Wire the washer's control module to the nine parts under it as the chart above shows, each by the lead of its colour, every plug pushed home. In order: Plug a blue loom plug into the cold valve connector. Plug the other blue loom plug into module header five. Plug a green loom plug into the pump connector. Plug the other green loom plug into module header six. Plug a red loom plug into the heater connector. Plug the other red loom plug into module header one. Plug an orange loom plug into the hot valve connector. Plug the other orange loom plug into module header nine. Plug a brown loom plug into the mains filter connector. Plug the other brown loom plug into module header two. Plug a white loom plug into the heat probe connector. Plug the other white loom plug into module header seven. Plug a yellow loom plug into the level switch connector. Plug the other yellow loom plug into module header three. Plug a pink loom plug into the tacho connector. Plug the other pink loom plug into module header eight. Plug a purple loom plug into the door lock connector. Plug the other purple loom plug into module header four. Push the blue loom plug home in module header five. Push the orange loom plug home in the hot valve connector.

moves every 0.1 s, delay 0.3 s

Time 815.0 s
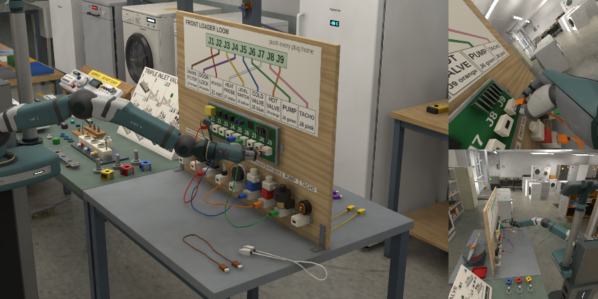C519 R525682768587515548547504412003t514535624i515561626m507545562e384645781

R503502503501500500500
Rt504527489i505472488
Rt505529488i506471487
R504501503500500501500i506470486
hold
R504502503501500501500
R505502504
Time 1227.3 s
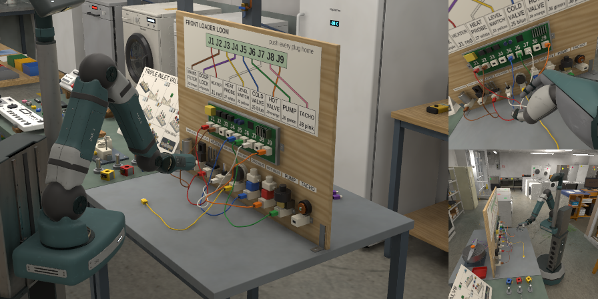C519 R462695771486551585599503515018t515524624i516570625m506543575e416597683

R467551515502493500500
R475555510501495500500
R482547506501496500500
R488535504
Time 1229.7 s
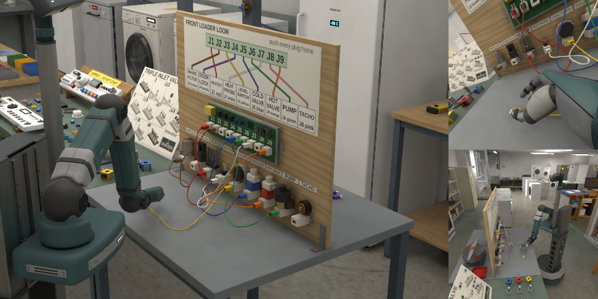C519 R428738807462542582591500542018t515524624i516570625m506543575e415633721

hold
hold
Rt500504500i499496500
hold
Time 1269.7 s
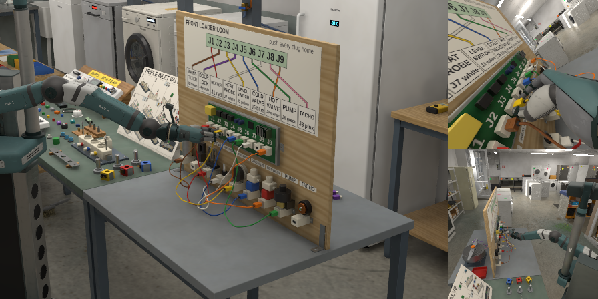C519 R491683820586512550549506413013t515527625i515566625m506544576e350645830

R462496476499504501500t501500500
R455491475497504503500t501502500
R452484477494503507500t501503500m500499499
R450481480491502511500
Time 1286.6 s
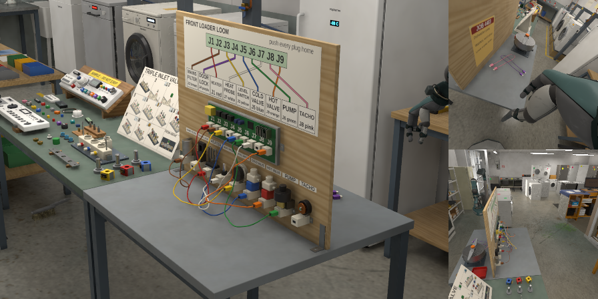C519 R645664746484595474459518590018t515524625i515570625m506544574e731587674

B564503551
B560503548
B557503547
B554503543
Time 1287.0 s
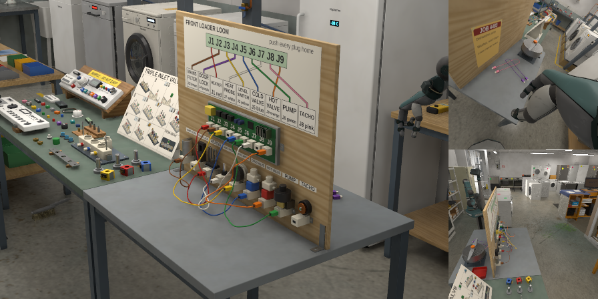C519 R642664760489595472444518581018t515524625i515570625m506544574e740587705

B550502539
R500500500 B547502536
B543502534
B539501530
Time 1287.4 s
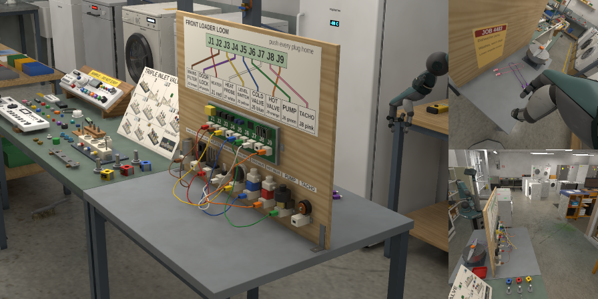C519 R638664771493595470433518572018t515524625i515570625m506544574e743587732

B535501525
B531501523
B526500519
R500500500 B521500514
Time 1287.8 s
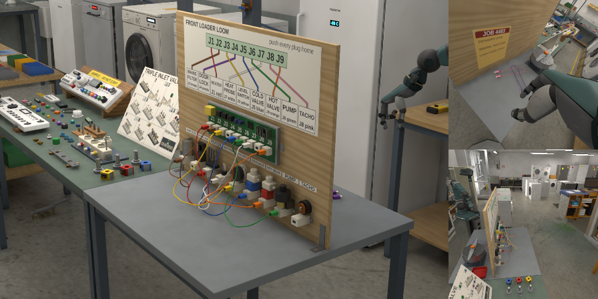C519 R634664779496595470425518564018t515524625i515570625m506544574e742587752

B517500512
B513500510
B508500507
hold
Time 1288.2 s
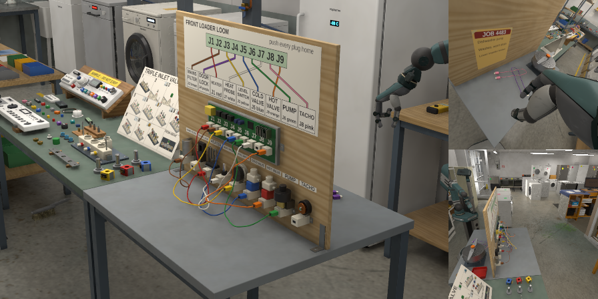C519 R632664784498595469422518560018t515524625i515570625m506544574e741587765

hold
hold
hold
hold
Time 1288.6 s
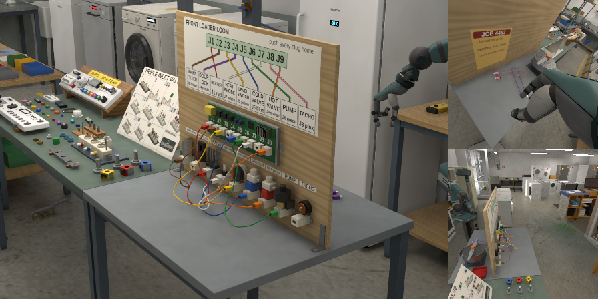C519 R631664786499595469421518558018t515524625i515570625m506544574e740587769

hold
hold
hold
R489507499503494500500
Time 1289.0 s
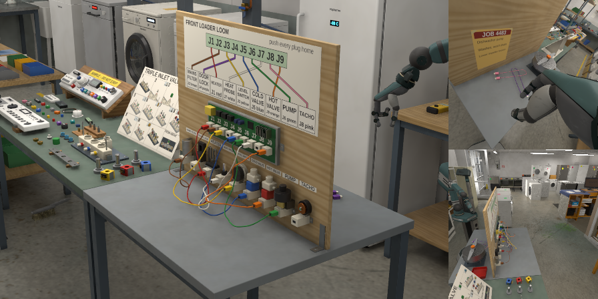C519 R631664785499595470421518558018t515524625i515570625m506544574e740587769

R476516498506488501500
R463524497508483502500
R456529495510480502500
R454531493512478502500
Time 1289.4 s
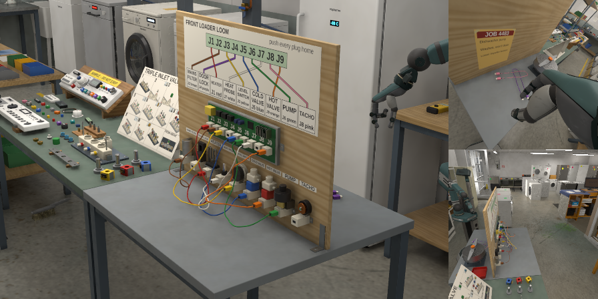C519 R628666785500596472417516554018t515524625i515570625m506544574e738587769

R453532493512478503500
R452532492512478504500
R453532491513478504500
R454532490513479504500
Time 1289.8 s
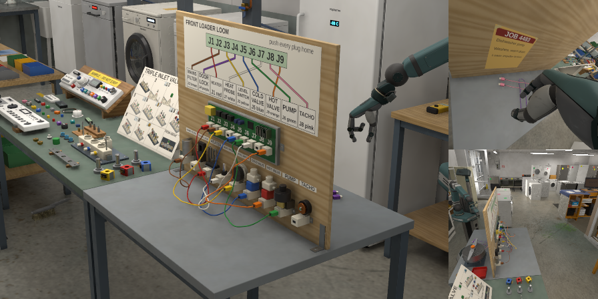C519 R609678784505599489404508528018t515524625i515570625m506544574e718587773

R454532489512480504500
R456534489511483503500
R458537490509486503500
R460540492506490503500
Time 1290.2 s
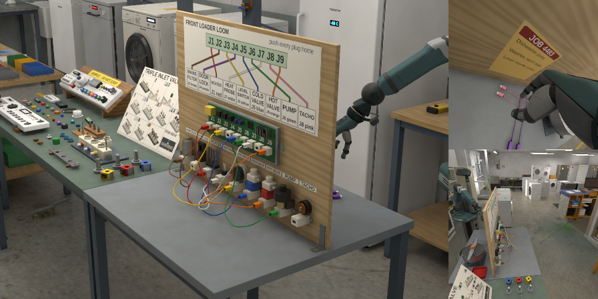C519 R589693782501600509400502498018t515524625i515570625m506544574e695594775

R464540494504494502500
R472535496
R480527497500499501500
R490514498
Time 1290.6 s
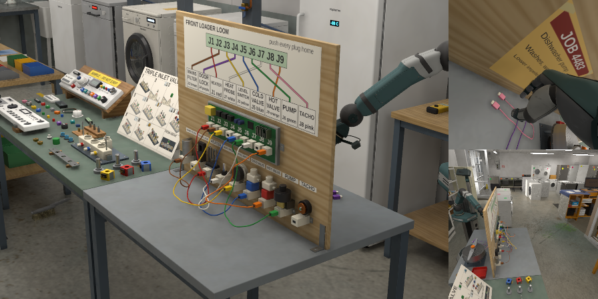C519 R571709779496598520402501479018t515524625i515570625m506544574e676606774

R497504499
R500500500500500501500
hold
R499501500t500502500i500499500
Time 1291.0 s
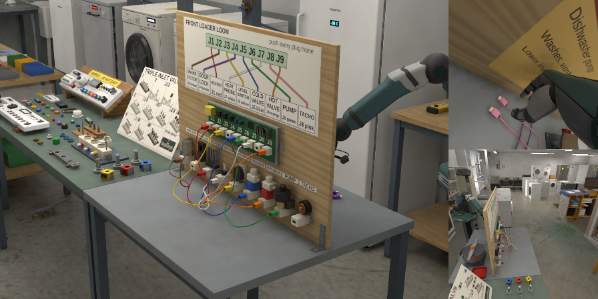C519 R563719778496598521403500477018t515524625i515570625m506544574e665616774

R494511502t501506499i501495499m500500499
R489522504499501500500t500502500i500499500m500499500
R485530506499502500500t501507499i501494499m500500499
R485533505499502500500t500499500i499500500m500500501
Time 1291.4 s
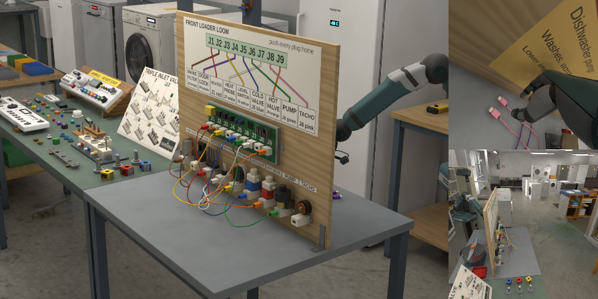C519 R563719778495598521403500477017t515525625i515569625m506544574e665616774

R488534503
R493533501
R497526500
R499517499t500499500
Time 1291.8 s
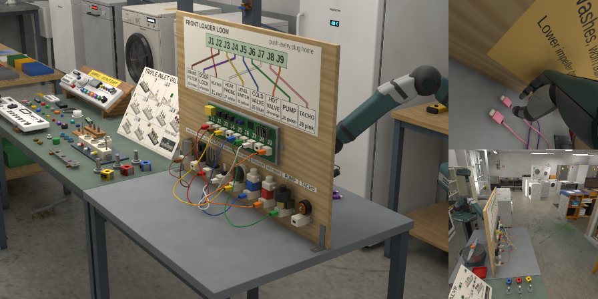C519 R557732780496598520402500480010t515529624i516566625m506543574e658626775

R500508499500500500500
hold
R500500500
hold
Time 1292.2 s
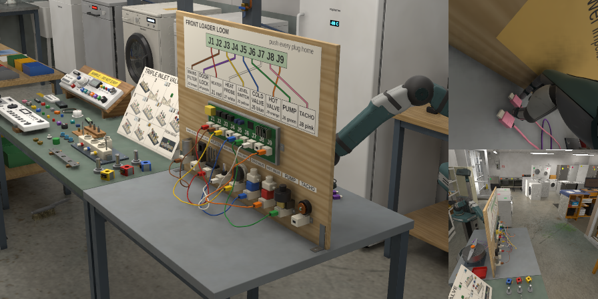C519 R555742780496598520402500480013t515527624i515567625m506543575e653634776

hold
hold
R500501500
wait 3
Rt500505500i500496500
hold
